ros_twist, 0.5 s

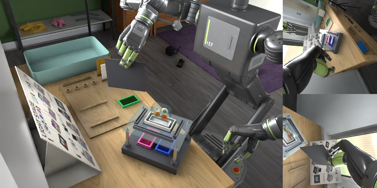R 554 -21 1122, 34 -32 -88, 73 68 4, 0, tips 15 40 124, 23 53 126, 6 53 126, -10 43 56, -22 42 51. L 424 363 934, 52 4 -86, -8 100 0, 12, tips 15 -27 124, 15 -66 125, 7 -43 74, -10 -40 66, -21 -39 60. Base. Camera 948 610 1567, -47 -64 -62, -81 59 1

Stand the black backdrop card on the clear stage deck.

right_twist: {linear: {x: -0.010, y: 0.214, z: 0.041}, angular: {x: 0.04, y: -0.03, z: -0.37}}
right_gripper: {position: 0.000}
right_thumb: {thumb_x: 0.000, thumb_y: 0.000, thumb_z: 0.000}
right_index: {index_x: 0.000, index_y: 0.000, index_z: 0.000}
right_middle: {middle_x: 0.000, middle_y: 0.000, middle_z: 0.000}
right_ring: {ring_x: 0.000, ring_y: 0.000, ring_z: 0.000}
right_little: {little_x: 0.000, little_y: 0.000, little_z: 0.000}
left_twist: {linear: {x: 0.000, y: 0.001, z: 0.000}, angular: {x: 0.00, y: 0.00, z: 0.00}}
left_gripper: {position: 0.013}
left_thumb: {thumb_x: 0.000, thumb_y: 0.000, thumb_z: 0.000}
left_index: {index_x: 0.000, index_y: 0.000, index_z: 0.000}
left_middle: {middle_x: 0.000, middle_y: 0.000, middle_z: 0.000}
left_ring: {ring_x: 0.000, ring_y: 0.000, ring_z: 0.000}
left_little: {little_x: 0.000, little_y: 0.000, little_z: 0.000}
cmd_vel: {linear: {x: 0.000, y: 0.000}, angular: {z: 0.000}}
